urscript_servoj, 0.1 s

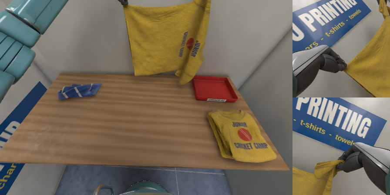R joints 110 41 -72 73 63 -54 50, 705 -246 537, 53 32 -78, 85 -18 50, 0, tips 14 39 125, 22 49 125, 4 46 125. L joints 98 16 -57 49 71 -43 -2, 756 91 461, 50 -29 -82, -71 41 -57, 0, tips 14 -47 123, 22 -48 125, 4 -46 124. Torso joints 330. Base. Head 0 50. Camera 137 0 581, 64 0 -77, 0 -100 0
servoj([1.9217, 0.7109, -1.2565, 1.2655, 1.0930, -0.9357, 0.8761]) # right
rq_move(255) # right
set_thumb([0.014, 0.039, 0.125]) # right
set_index([0.022, 0.049, 0.125]) # right
set_middle([0.004, 0.046, 0.125]) # right
servoj([1.7050, 0.2833, -1.0020, 0.8579, 1.2321, -0.7562, -0.0419]) # left
rq_move(255) # left
set_thumb([0.014, -0.047, 0.123]) # left
set_index([0.022, -0.048, 0.125]) # left
set_middle([0.004, -0.046, 0.124]) # left
set_torso([0.330])
set_base([0.000, 0.000, 0.0000])
set_head([0.0001, 0.8732])

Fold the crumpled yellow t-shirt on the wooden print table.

servoj([1.9258, 0.7075, -1.2657, 1.2862, 1.0372, -0.9604, 0.9529]) # right
set_thumb([0.020, 0.076, 0.104]) # right
set_index([0.018, 0.024, 0.111]) # right
set_middle([0.006, 0.035, 0.118]) # right
servoj([1.7176, 0.2769, -0.9980, 0.8440, 1.2376, -0.7647, -0.0493]) # left
set_thumb([0.020, -0.078, 0.106]) # left
set_index([0.018, -0.025, 0.112]) # left
set_middle([0.005, -0.037, 0.119]) # left
